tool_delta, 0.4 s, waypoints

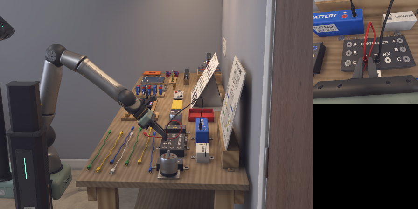R 20 614 1795, 71 70 -6, -8 -1 -100, 10. Base. Camera 670, 0 26 97, 100 2 0

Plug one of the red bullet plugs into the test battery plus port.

R504500496500499500490 B500500500
